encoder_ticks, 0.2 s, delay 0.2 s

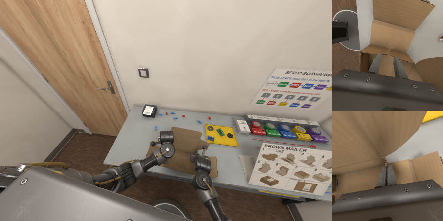R joints 0 -2 -32 91 33 -54 -4, 495 -109 861, 60 1 -80, 3 -100 0, 2. L joints 18 0 -45 84 62 -105 73, 446 102 882, -1 0 -100, 100 2 -1, 34. Torso joints 944. Base. Camera 128 20 1641, 68 18 -71, 26 -97 0
2047,2030,1683,3081,2428,1436,2008,2,2250,2050,1538,3001,2755,857,2883,34,944,0,0,2048

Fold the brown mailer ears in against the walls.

2047,2030,1686,3078,2422,1443,2013,30,2244,2027,1564,2974,2751,890,2864,34,943,0,0,2048
